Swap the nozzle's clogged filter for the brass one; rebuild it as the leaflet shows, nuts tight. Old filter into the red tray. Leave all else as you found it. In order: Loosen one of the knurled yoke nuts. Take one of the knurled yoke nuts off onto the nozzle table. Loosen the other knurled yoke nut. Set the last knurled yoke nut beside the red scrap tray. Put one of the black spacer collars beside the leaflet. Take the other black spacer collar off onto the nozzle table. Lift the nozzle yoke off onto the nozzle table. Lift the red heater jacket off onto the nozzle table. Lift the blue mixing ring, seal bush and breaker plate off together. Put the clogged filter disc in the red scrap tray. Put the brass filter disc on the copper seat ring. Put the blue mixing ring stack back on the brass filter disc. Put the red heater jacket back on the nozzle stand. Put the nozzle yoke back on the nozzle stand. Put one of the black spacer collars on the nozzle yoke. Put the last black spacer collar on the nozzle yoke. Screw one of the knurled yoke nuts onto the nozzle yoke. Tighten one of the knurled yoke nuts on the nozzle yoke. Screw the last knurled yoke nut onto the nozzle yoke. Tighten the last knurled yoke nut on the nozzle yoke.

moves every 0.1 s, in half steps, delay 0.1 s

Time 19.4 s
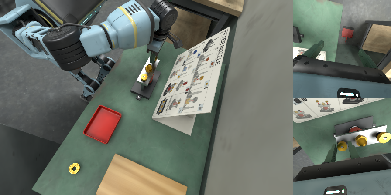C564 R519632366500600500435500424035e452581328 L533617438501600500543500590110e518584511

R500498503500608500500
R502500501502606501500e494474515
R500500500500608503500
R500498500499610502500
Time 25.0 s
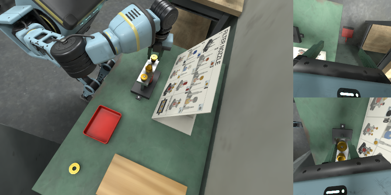C564 R520632366500600500595500469035e454588326 L533617438500600500543500590110e518584511

R500500500500608500500e494480505
R500500500500606500500
R500500500500608500500
R500500500500608500500
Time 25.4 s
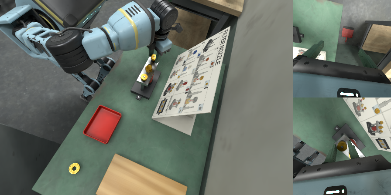C564 R519632366500600500533500406035e453584327 L533616438501600500543500590110e518584511

R500500500500608500500
R500498503500608500500e492474511
R499500502502608501500
R500500500500608500500
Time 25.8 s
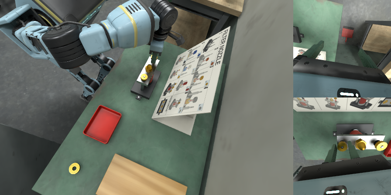C564 R519632366500600500463500407035e451580328 L533617438501600500543500590110e518584511

R500500500500608500500
R502500501502608501500
R500500500502608501500e494476515
R500500500500608500500
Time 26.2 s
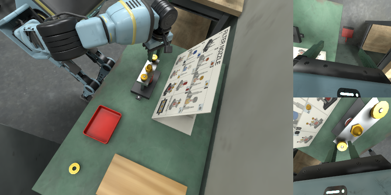C564 R520632366500600501407500464035e450575331 L533617438501600500543500590110e518584511

R500498500499608502500
R500500500499608502500
R500500500500606500500
R499500502502602501500
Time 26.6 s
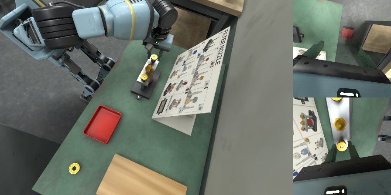C564 R520632366500600500410500544035e448570335 L533617438501600500543500590110e518584511

R499500502502566501500
R500500500500526500500
hold
hold
